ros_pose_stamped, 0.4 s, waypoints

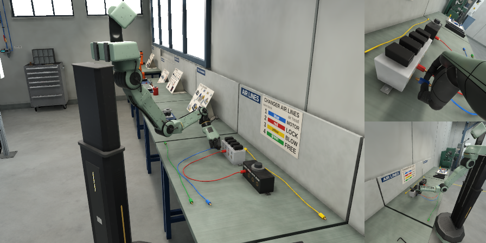R 644 -150 44, 16 -10 -98, -51 -86 1, 1, tips 24 41 128, 24 68 132, 8 55 75, -14 52 67. Base. Camera -817 -1240 848, 68 66 -32, 69 -73 -3
pose: {position: {x: 0.6441, y: -0.1496, z: 0.0444}, orientation: {x: 0.960, y: -0.265, z: 0.089, w: 0.028}}
gripper: {position: 0.0013}
thumb: {thumb_x: 0.0236, thumb_y: 0.0411, thumb_z: 0.1280}
index: {index_x: 0.0243, index_y: 0.0682, index_z: 0.1317}
middle: {middle_x: 0.0083, middle_y: 0.0547, middle_z: 0.0752}
ring: {ring_x: -0.0136, ring_y: 0.0520, ring_z: 0.0672}
base: {forward: 0.0000, left: 0.0000, turn_left: 0.000}

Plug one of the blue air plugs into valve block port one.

pose: {position: {x: 0.6469, y: -0.1499, z: 0.0367}, orientation: {x: 0.961, y: -0.265, z: 0.075, w: 0.024}}
gripper: {position: 0.0000}
thumb: {thumb_x: 0.0256, thumb_y: 0.0571, thumb_z: 0.1200}
index: {index_x: 0.0278, index_y: 0.0512, index_z: 0.1217}
middle: {middle_x: 0.0084, middle_y: 0.0540, middle_z: 0.0750}
ring: {ring_x: -0.0136, ring_y: 0.0519, ring_z: 0.0669}
base: {forward: 0.0001, left: 0.0000, turn_left: 0.000}
